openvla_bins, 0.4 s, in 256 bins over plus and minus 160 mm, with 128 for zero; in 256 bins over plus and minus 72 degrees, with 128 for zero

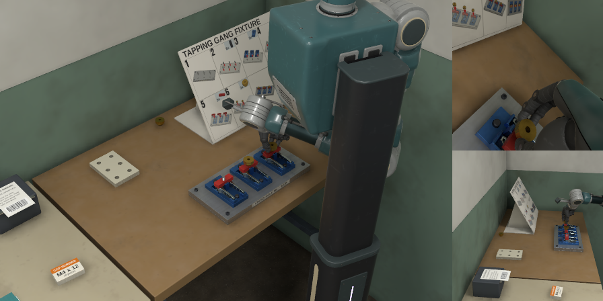R 128 -15 1750, 2 75 66, 57 -56 61, 20, tips 14 32 123, 24 65 125, 5 69 125, -10 43 56, -22 42 51. Base. Camera 1159, 0 -78 -62

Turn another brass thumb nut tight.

128 128 128 128 137 134 9 129 129 128 128 128 128 128 128 128 128 128 128 128 128 128 128 128 128
